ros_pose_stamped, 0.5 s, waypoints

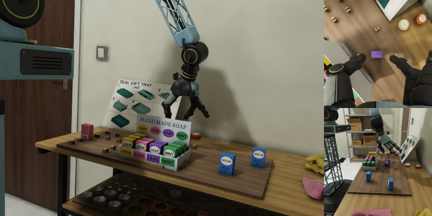R 693 -156 946, 24 31 -92, 85 -52 4, 63, tips 0 -44 176, 30 125 157, 0 42 178, -30 125 157. Base. Camera -335 -731 1155, 83 53 -15, 55 -83 8
pose: {position: {x: 0.6929, y: -0.1561, z: 0.9462}, orientation: {x: -0.853, y: -0.482, z: -0.185, w: 0.079}}
gripper: {position: 0.0629}
thumb: {thumb_x: 0.0000, thumb_y: -0.0442, thumb_z: 0.1761}
index: {index_x: 0.0303, index_y: 0.1251, index_z: 0.1566}
middle: {middle_x: 0.0000, middle_y: 0.0420, middle_z: 0.1784}
ring: {ring_x: -0.0303, ring_y: 0.1251, ring_z: 0.1566}
base: {forward: 0.0000, left: 0.0000, turn_left: 0.000}

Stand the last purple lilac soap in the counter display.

pose: {position: {x: 0.6978, y: -0.1522, z: 0.8845}, orientation: {x: -0.842, y: -0.500, z: -0.185, w: 0.084}}
gripper: {position: 0.0625}
thumb: {thumb_x: 0.0000, thumb_y: -0.0441, thumb_z: 0.1762}
index: {index_x: 0.0303, index_y: 0.1250, index_z: 0.1566}
middle: {middle_x: 0.0000, middle_y: 0.0417, middle_z: 0.1783}
ring: {ring_x: -0.0303, ring_y: 0.1257, ring_z: 0.1561}
